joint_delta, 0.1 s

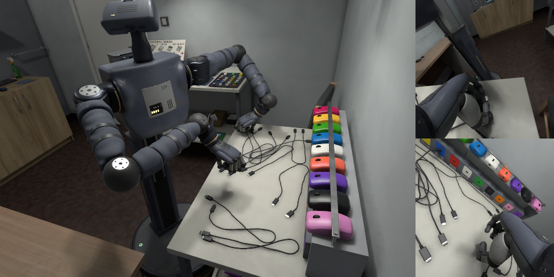R joints 73 13 -93 118 -144 84 -102, 399 90 82, 0 0 -100, 87 49 0, 12, tips 17 27 106, 18 66 108, 6 43 74, -10 40 66, -21 39 59. L joints 86 107 -125 115 -75 83 61, 130 446 -4, -19 9 -98, 55 83 -3, 11, tips 18 -29 106, 17 -66 108, 6 -43 74, -10 -40 66, -21 -39 60. Torso joints 688. Base. Camera 947 -409 672, -69 51 -51, 63 77 -8

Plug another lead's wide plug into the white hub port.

R500500500500500501500499t500500500i500500500m500500500r500500501l500500500 L505488498501505496511501t500501500i500500500m500500500r500500500l501500499 B500500500
